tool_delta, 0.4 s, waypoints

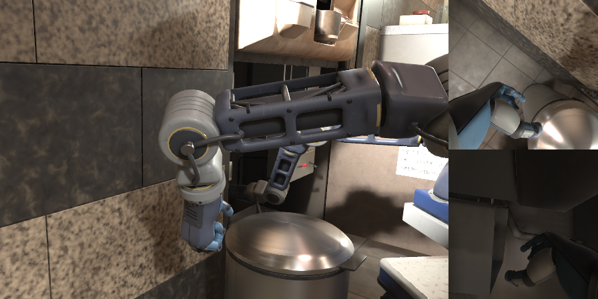R 32 465 1335, -26 61 75, -94 -33 -6, 28, tips 13 11 104, 13 68 105, 5 36 62, -9 34 55. L -1 248 579, 48 48 74, 40 -87 30, 31, tips 12 -9 104, 12 -70 105, 5 -37 62, -9 -34 55. Camera 680, 1 20 98, 100 -3 0

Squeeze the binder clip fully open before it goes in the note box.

R506425385508486533501t500500500i500500500m500500500r500500500 L500500500500500500501t500500500i500500500m500500500r500501499
